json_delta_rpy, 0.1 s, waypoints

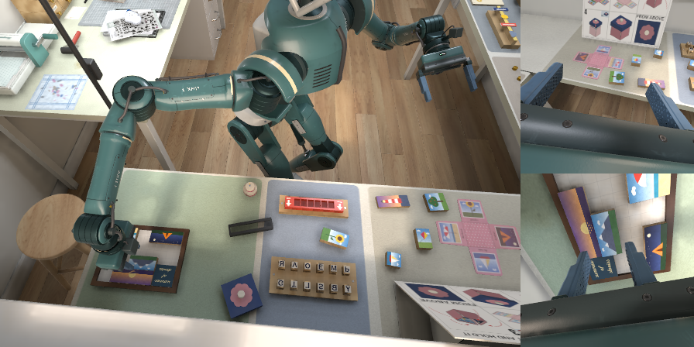R -35 -727 96, -1 0 -100, -51 86 0, 46. L 446 131 254, 68 -65 -34, -73 -64 -22, 110. Base. Camera 389 -701 907, -31 40 -86, 81 58 -2

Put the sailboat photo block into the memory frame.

{"right": {"position": {"x": 27.2, "y": 19.2, "z": -0.3}, "rotation": {"roll": 0.3, "pitch": 0.4, "yaw": -0.3}}, "left": {"position": {"x": 0.0, "y": 0.0, "z": -0.1}}, "base": {"forward": -0.1, "left": 0.0, "turn_left": 0.0}}
